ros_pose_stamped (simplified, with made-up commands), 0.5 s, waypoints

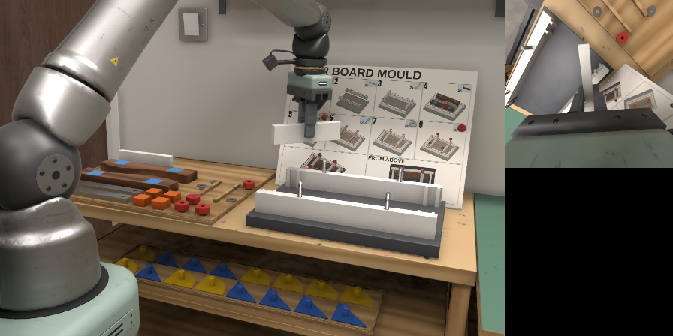R 612 -193 160, 0 0 -100, 72 70 0, 14. Base. Camera -430 -472 375, 90 35 -27, 36 -93 2
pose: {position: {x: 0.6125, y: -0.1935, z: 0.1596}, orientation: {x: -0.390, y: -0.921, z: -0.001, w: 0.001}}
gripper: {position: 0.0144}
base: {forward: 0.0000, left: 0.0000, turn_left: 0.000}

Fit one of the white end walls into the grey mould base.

pose: {position: {x: 0.5618, y: -0.3829, z: 0.1724}, orientation: {x: -0.118, y: -0.993, z: -0.001, w: -0.001}}
gripper: {position: 0.0000}
base: {forward: 0.0000, left: -0.0003, turn_left: 0.000}
